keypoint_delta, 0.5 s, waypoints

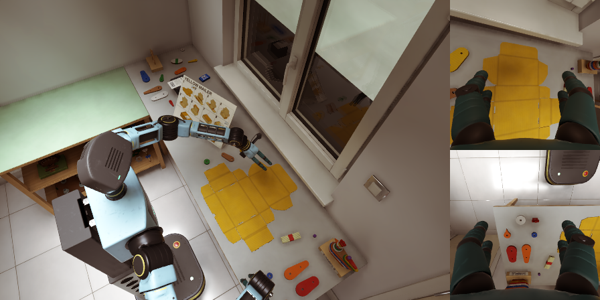R 116 1223 149, 0 100 0, -49 0 87, 112, tips 19 -66 131, 19 66 131, -19 66 131, -19 -66 131. L 171 1194 757, 56 83 0, 48 -33 -81, 112, tips 19 66 131, 19 -66 131, -19 -66 131, -19 66 131. Base. Camera 2197, 0 83 56, 100 0 0

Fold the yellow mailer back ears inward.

R500500500500500500500500500 L497494516481531518490485536m500500500
